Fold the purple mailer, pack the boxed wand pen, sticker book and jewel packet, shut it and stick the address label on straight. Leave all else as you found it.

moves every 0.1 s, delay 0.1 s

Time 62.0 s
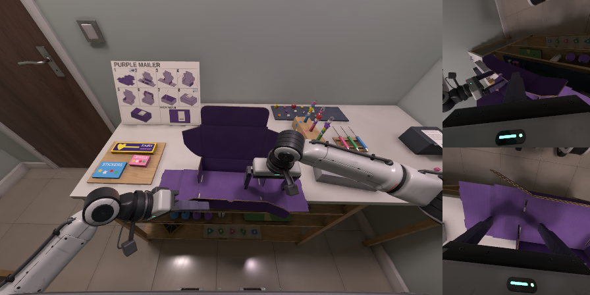C548 R538635322500599514400500503128e605568279 L487623297575561525435576510000e392598221 E500548

L465507477492503509500
L459516483488503512500
L463525492488503512500
L477519499492502508500
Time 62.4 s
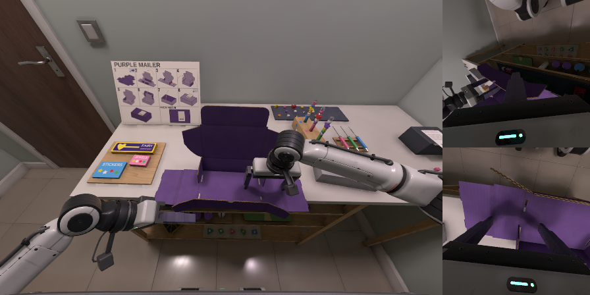C548 R538635322500599514400500503128e605568279 L473628289567573515426567504000e382589220 E500548

hold
hold
hold
L488501522499502500500
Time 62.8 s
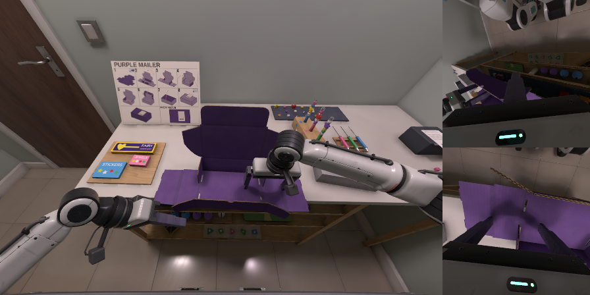C548 R538635322500599514400500503128e605568279 L469631288564576511423564503000e382589222 E500548

L478501540499503500500
L483499544499502501500
L495498537499501503500
L505498534498501504500
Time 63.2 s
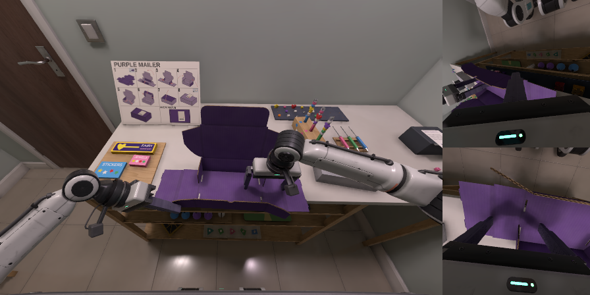C548 R538635322500599514400500503128e605568279 L463631302563577507423563504000e384590235 E500548

L513499532498502504500
L522499528498502504500
L528499523498501504500
L531500515497501505500
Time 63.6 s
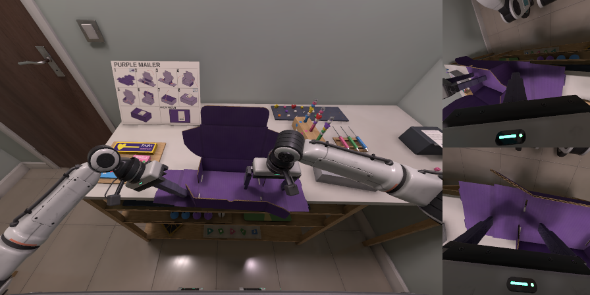C548 R538635322500599514400500503128e605568279 L470630314559581503419559505000e393593252 E500548

L531501507497502506500
L530502499496503507500
L529503492495503507500
L527503484495503507500
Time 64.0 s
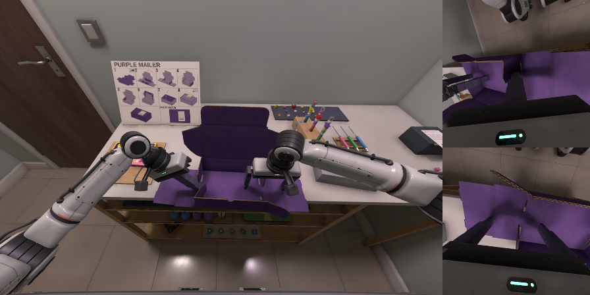C548 R538635322500599514400500503128e605568279 L483630316551586496414551505000e404594264 E500548

L523503479496502508500
L514503484497501506500
L506502492498501502500
L502502497
